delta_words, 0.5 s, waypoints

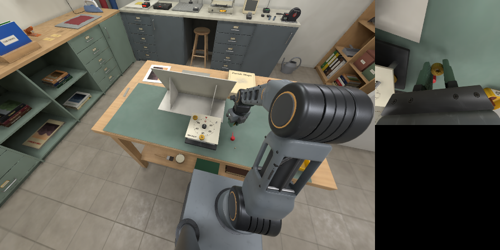R 255 567 402, 1 100 0, 96 -1 29, 25. Camera 630, 0 83 56, 100 0 0

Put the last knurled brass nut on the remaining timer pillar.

R left 31 up 29 near 5 tipnear 1 ccw 57 close 3
